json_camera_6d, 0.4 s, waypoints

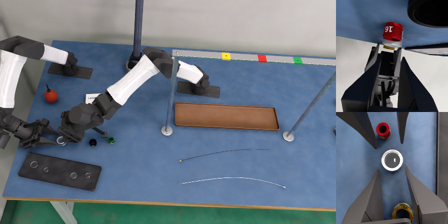R -440 103 1209, 54 47 70, 2 83 -56, 40. L -391 96 1194, -88 29 38, 3 82 -57, 31. Camera 1103, 7 -57 -82
{"right": {"position": [-0.440, 0.103, 1.209], "rotation": [0.842, -0.319, -0.436, 0.020, 0.825, -0.564], "gripper": 0.040}, "left": {"position": [-0.391, 0.096, 1.194], "rotation": [0.483, 0.486, 0.729, 0.028, 0.823, -0.567], "gripper": 0.031}}

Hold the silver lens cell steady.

{"right": {"position": [-0.434, 0.106, 1.210], "rotation": [0.844, -0.334, -0.420, 0.038, 0.818, -0.574], "gripper": 0.040}, "left": {"position": [-0.396, 0.099, 1.197], "rotation": [0.488, 0.478, 0.730, 0.041, 0.823, -0.567], "gripper": 0.031}}
